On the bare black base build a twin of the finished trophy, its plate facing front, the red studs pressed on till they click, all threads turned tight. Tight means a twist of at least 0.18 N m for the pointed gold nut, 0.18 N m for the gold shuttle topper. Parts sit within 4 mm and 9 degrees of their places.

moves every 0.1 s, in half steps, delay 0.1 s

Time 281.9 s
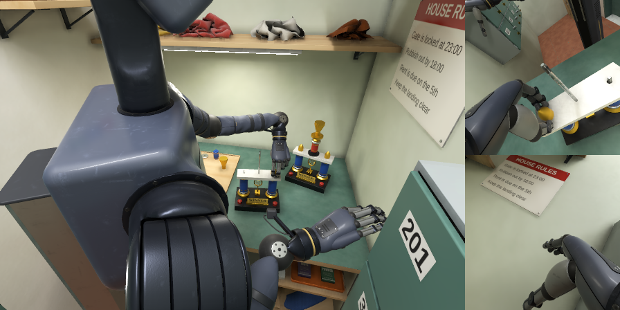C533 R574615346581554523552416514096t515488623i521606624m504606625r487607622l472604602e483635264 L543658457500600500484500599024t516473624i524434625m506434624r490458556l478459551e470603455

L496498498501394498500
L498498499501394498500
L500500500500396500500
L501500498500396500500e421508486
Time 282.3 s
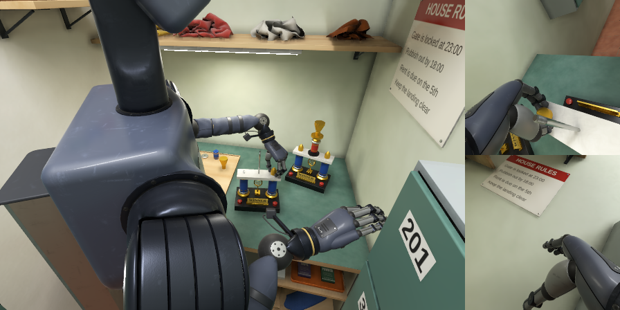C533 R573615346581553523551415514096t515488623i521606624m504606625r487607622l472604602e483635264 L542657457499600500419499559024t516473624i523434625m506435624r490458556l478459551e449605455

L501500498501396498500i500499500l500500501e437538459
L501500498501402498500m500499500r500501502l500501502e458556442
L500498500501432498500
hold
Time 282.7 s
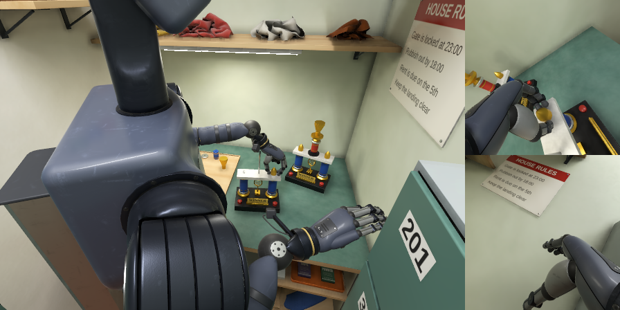C533 R573615346581553523551415514096t515488623i521606624m504606625r487607622l472604602e483635265 L542657457500600499400500497024t516473624i523433625m506434624r490459558l478459552e440613446

Lm500500501r500500502l501500502
L499502502500498500500
hold
hold
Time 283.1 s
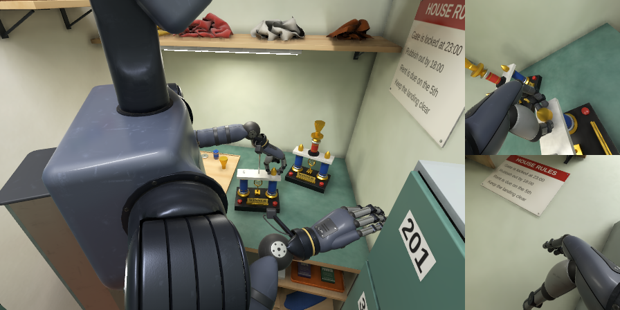C533 R574615346581553523551415514096t515488623i521606624m504606625r487607622l472604602e483635265 L542657457500600500400500494024t516473624i523433625m506434625r490459560l478460554e439613446

L501500498502508501500t498498500i500501500m500502500r500501506l500501506
L501500498500516500500t499497500m500501500
L500500500500532500500t500488497i500505499m500505498r500500503l501501502
L499500502500550500500t502478493i499510497m500509496r500500497l501500497
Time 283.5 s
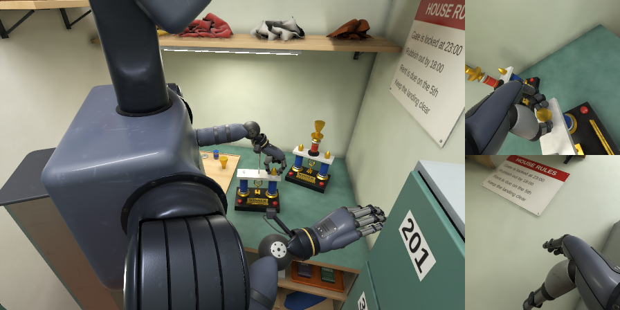C533 R573615346581553523551415514096t515488623i521606624m504606625r487607622l472604602e483635265 L542657457500600500400500507021t516471624i523435625m506436625r490460565l478461559e440611448

L501500503500570500500t502476492i499510497m500510496r500500497l501500497
L504498502500584500500t500479492r500500497l501500497e550480526
L504498502500592500500i499508498m499511496r500500497
L504498500498594499500t499481493l500500498
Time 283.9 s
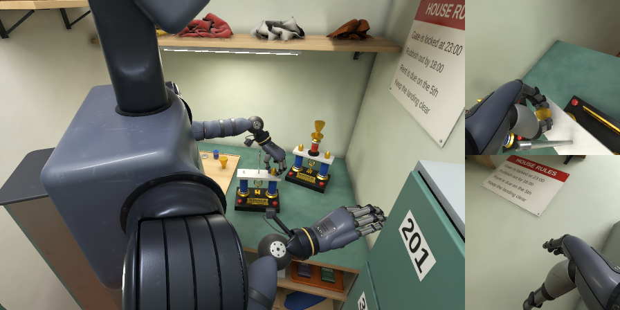C533 R573615346581553523551415514096t515488623i521606624m504606625r487607622l472604602e483635265 L541658457499600501421499561016t517468623i524437624m506437624r490460561l479461555e449606454

L504498500498594499500t499482494i499507498m500510497r500499497l500500498
L504498500498594499500t498483494i499506498m500508497l500499498
L504498500500594500500t498485495i499505498m500507497r500499498l500499498
L505498498500594500500t497487496i499504499m500507497r500499498
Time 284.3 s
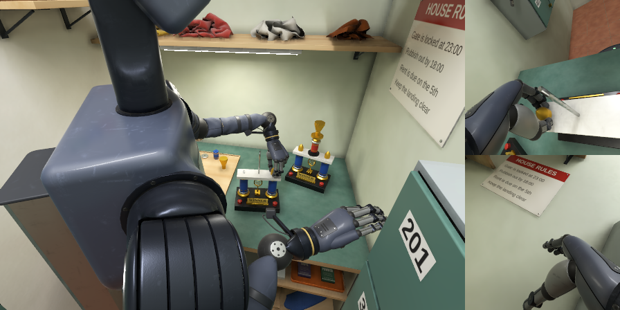C533 R573615346581553523551415514096t515488623i521606624m504606625r487607622l472604602e483635265 L542658457500600500478500598017t517469624i523437624m506437625r490459558l479460553e467603455

L503498497500594500500t497488496i499504499l500499499
L503498497500588500500m500506498r499499499l500499499
L503498497499556502500t497488497i500503499r499499499e548480495
Ll500499499
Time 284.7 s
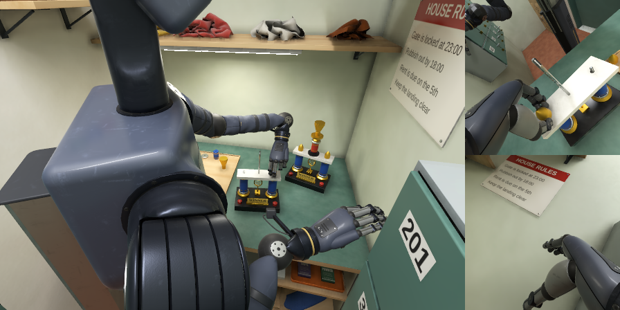C533 R574615346581553523552416514096t515488623i521606624m504606625r487607622l472604602e483635265 L542658457500600499535500594018t517470624i523437624m506437625r490458556l478459551e482599454

L503498497502504501500
hold
hold
L504498495500494500500t498492497i499502499m500505498
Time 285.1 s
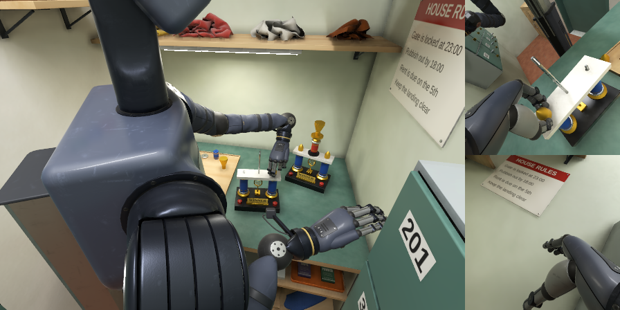C533 R573615346581553523551415514096t515488623i521606624m504606625r487607622l472604602e483635265 L542657457500600500537500593018t517469624i524437624m506436625r490458556l478458551e483599454

L504498495500482500500t499497500i500501500m500502500
L502500496500450500500t500501500i500499500m500499500
L502500496500416500500t500502500i500498500m500498500
L501500498500398500500i500498500m500498500
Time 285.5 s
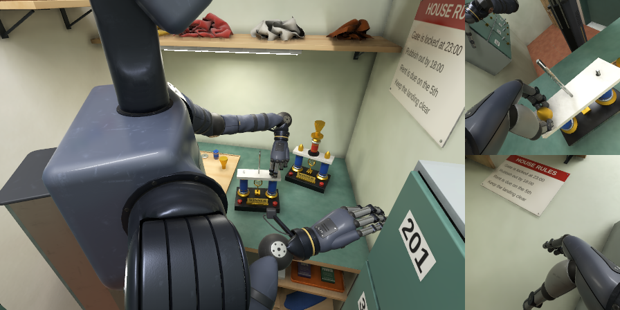C533 R574615346581554523552416514096t515488623i521606624m504606625r487607622l472604602e483635265 L542658457500600500502500600022t517472625i524435624m507435625r490458556l478458551e474601455

L498500499500394500500
L498498499501394498500i500501500
L498498499501396498500
L498500499499398497500t501498500
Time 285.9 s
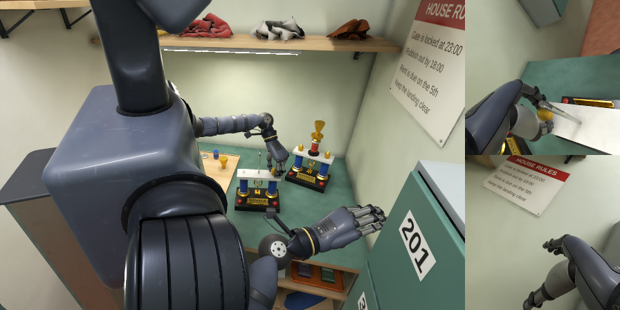C533 R573615346581553523551415514096t515488623i521606624m504606625r487607622l472604602e483635265 L542657457499600501431499572023t517473624i524435624m507434625r490458556l478458551e453604456

L501500498499400497500t500499500e424510484
L502500496501400498500e444550449
L501500498501402498500e463570431
L500500500501432498500
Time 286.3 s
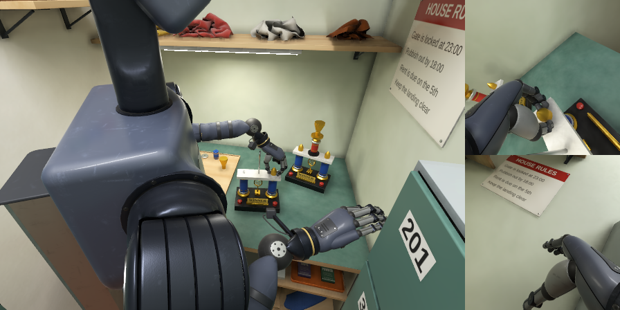C533 R573615346581553523551416514096t515488623i521606624m504606625r487607622l472604602e483635264 L542657457500600499400500506023t517473624i524436624m507434625r490458556l478458551e440612448

hold
hold
hold
hold
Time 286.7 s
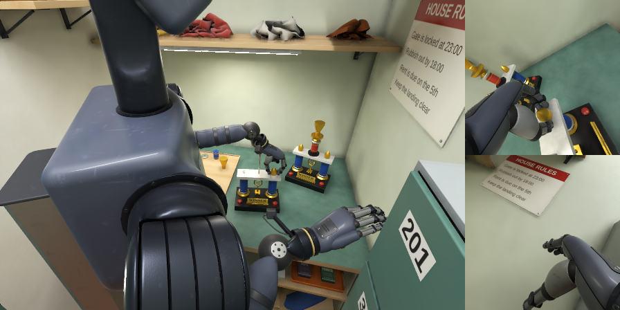C533 R574615346581553523551415514096t515488623i521606624m504606625r487607622l472604602e483635265 L542657457501600500400501495023t517473624i524436624m507434625r490458556l478458551e439614445

L500500500500504500500t499499500i500501501m500503500r500502510l501503509
L500500500499514502500t499495499i500499500m500502499
L500500500499532502500t500487497i499503499m499505498r500501505l501501505
L500500500500550500500t501481494i499507498m499508497r500499497l500499498
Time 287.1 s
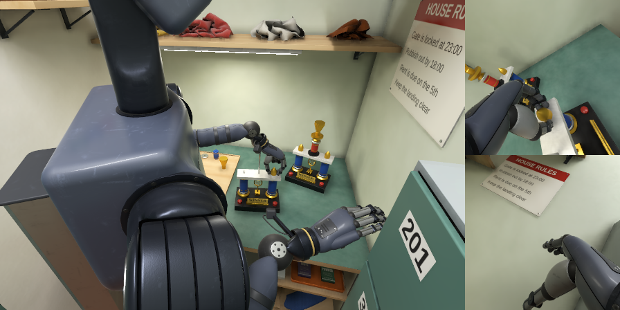C533 R573615346581553523551415514096t515488623i521606624m504606625r487607622l472604602e483635265 L542657457500600500400500507019t516470624i523436624m506436625r490460565l479461559e440612448

L502498501500570500500t501481494i499507498m500508497r500500497l501500497
L502498501500584500500m500508497r500500497l501500498e550478526
L502498501500592500500t499483495m500509497r500500497l501499498
L503498499498594499500t498485495m500508497l500500498
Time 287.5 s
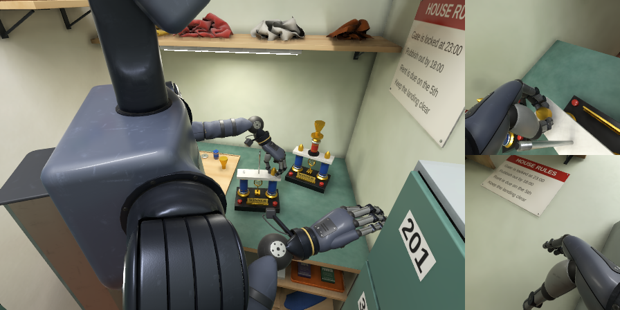C533 R573615346581553523551415514096t515488623i521606624m504606625r487607622l472604602e483635265 L542658457499600501421499561016t518469624i523438624m506437625r490459560l479460555e449606454

L503498499498594499500i499505499r500499497l500500498
L503498499498594499500t497487496i499504499m500506498r500499497l500500498
L503498499500594500500t497488496l500499498
L503498497500594500500t496489497i500503499m500505498r500499498
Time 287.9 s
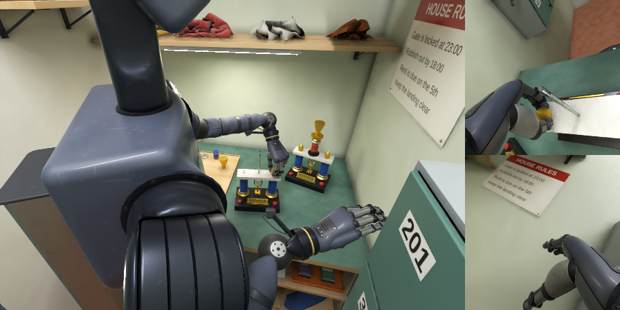C533 R573615346581553523551415514096t515488623i521606624m504606625r487607622l472604602e483635265 L542658457500600500478500598017t518469624i523437625m506436625r490458557l478460552e467604455

L503498497500594500500t496490497l500499499
L503498497500588500500t496491497r500499499l500499499
L503498497499556502500i499502499
L503498497499522502500m500505499e520488500
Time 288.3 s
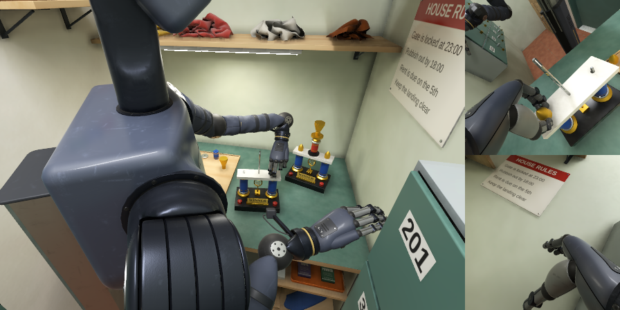C533 R574615346581553523552416514096t515488623i521606624m504606625r487607622l472604602e483635265 L542658457500600500535500594017t517469624i524437624m506436625r490457556l478458551e482600453

Lt496490497m500505498
Lt496488497i500504499m500506498
Lt497491497i500503499m500505498
L504498495502494501500t500497500i500501500m500502500
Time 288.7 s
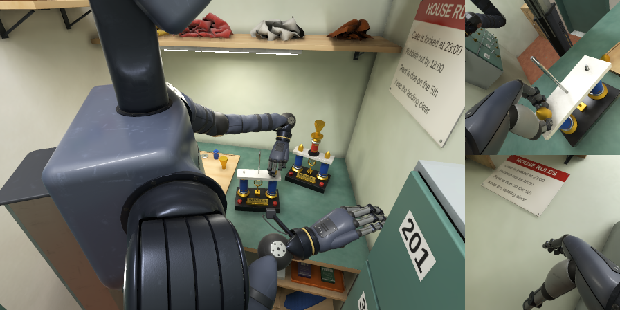C533 R573615346581553523551415514096t515488623i521606624m504606625r487607622l472604602e483635265 L542657457500600499537501593017t517469624i524437624m507436625r490457556l478458551e483599454

L502498496502482501500t500501500i500499500m500499500
L502500496501448498500t500502500i499497500m500498500
L502500496501414498500
L500500500500400500500
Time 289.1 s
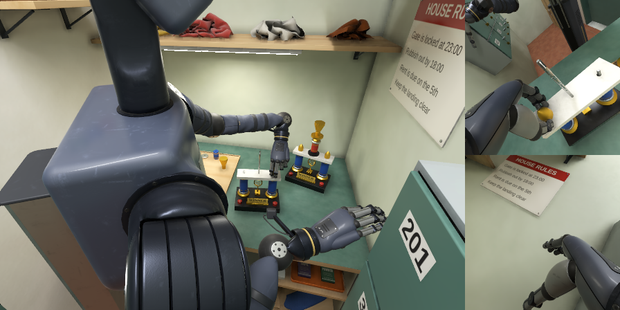C533 R574615346581554523552416514096t515488623i521606624m504606625r487607622l472604602e483635265 L542657457500600501501499600023t517473624i523435624m507434625r490457556l478458551e474601455

L497500501498396499500i500501500
L498500499498396499500i500502500
L499498497500396500500t501498499
L501498498500396500500
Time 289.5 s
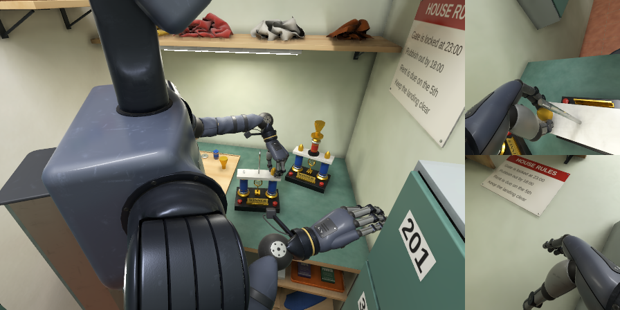C533 R573615346581553523551415514096t515488623i521606624m504606625r487607622l472604602e483635265 L542657457499600500431499572023t517472624i523436624m507434625r490457556l478458551e453604456

L501500498501398498500e422512483
L502500496501400498500e443552446
L501500498501402498500e465572427
L500500500501434498500
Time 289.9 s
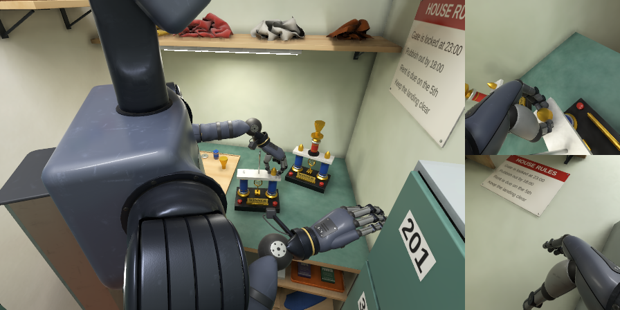C533 R573615346581553523551415514096t515488623i521606624m504606625r487607622l472604602e483635264 L542657457500600499400500506022t517473624i523436624m507434625r490457556l478458551e440612447

L500500500503474499500
L502500501502494501500
Lt500497500
hold
